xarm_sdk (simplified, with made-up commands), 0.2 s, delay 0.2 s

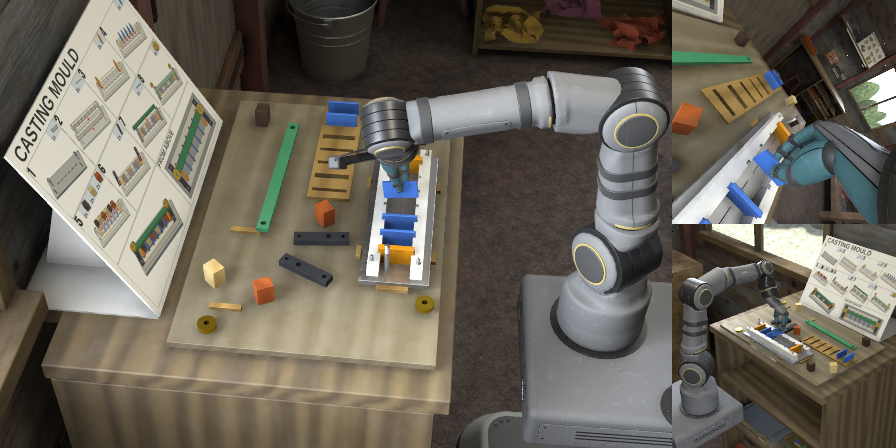R 382 -57 89, -15 0 -99, -3 -100 0, 0, tips 12 34 104, 20 47 105, 5 47 105. Base. Camera 360 1114 1112, 7 -72 -69, -100 -9 -1
arm.set_servo_cartesian([382.1, -57.1, 88.6, 179.7, 8.5, -1.5])
arm.set_gripper_position(5)
arm.move_thumb(12.4, 34.0, 104.4)
arm.move_index(19.7, 47.2, 105.0)
arm.move_middle(4.6, 47.0, 105.1)
base.move(0.0, 0.0, 0.0)

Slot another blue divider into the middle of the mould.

arm.set_servo_cartesian([380.0, -54.7, 85.5, 180.0, 8.9, -1.5])
arm.set_gripper_position(0)
arm.move_thumb(13.4, 49.0, 98.4)
arm.move_index(18.5, 39.8, 102.4)
arm.move_middle(4.3, 39.1, 101.3)
base.move(0.0, -0.1, 0.0)
